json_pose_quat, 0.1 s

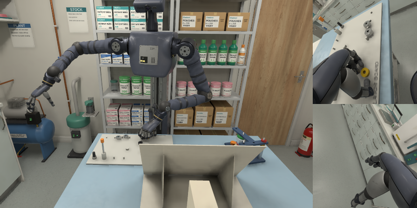R 475 -541 185, 0 0 -100, 91 -42 0, 96, tips 15 -12 123, 21 106 124, 4 106 125, -13 107 122, -28 104 102. L 314 71 4, 0 0 -100, -75 66 0, 21, tips 17 -22 107, 17 -72 107, 6 -44 74, -10 -40 66, -21 -39 59. Base. Camera 1217 436 615, -88 -30 -37, -33 94 1
{"right": {"position": [0.475, -0.541, 0.185], "rotation": [0.001, 0.844, 0.537, 0.000], "gripper": 0.096, "thumb": [0.015, -0.012, 0.123], "index": [0.021, 0.106, 0.124], "middle": [0.004, 0.106, 0.125], "ring": [-0.013, 0.107, 0.122], "little": [-0.028, 0.104, 0.102]}, "left": {"position": [0.314, 0.071, 0.004], "rotation": [0.000, -0.410, 0.912, 0.002], "gripper": 0.021, "thumb": [0.017, -0.022, 0.107], "index": [0.017, -0.072, 0.107], "middle": [0.006, -0.044, 0.074], "ring": [-0.010, -0.040, 0.066], "little": [-0.021, -0.039, 0.059]}, "base": [0.000, 0.000, 0.000]}

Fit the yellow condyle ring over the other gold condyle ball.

{"left": {"position": [0.314, 0.071, 0.003], "gripper": 0.017, "thumb": [0.017, -0.026, 0.107], "index": [0.017, -0.068, 0.108], "little": [-0.021, -0.039, 0.060]}}
